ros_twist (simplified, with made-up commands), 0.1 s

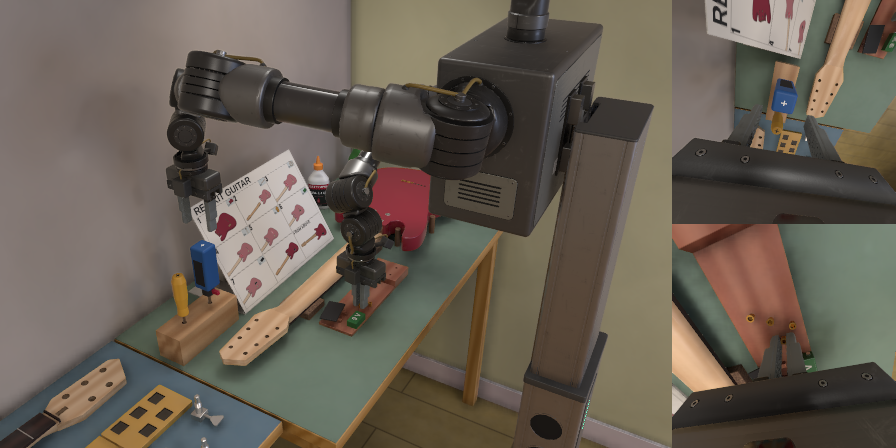R 365 -18 27, 0 1 -100, -99 11 0, 7. L 635 210 286, 0 0 -100, -100 2 0, 60. Base. Camera -228 1084 951, 45 -75 -49, -86 -51 -1

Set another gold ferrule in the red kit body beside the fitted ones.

right_twist: {linear: {x: 0.004, y: -0.006, z: 0.044}, angular: {x: 0.00, y: 0.00, z: 0.00}}
right_gripper: {position: 0.000}
left_twist: {linear: {x: 0.000, y: 0.000, z: 0.000}, angular: {x: 0.00, y: 0.00, z: 0.00}}
left_gripper: {position: 0.060}
cmd_vel: {linear: {x: 0.000, y: 0.000}, angular: {z: 0.00}}
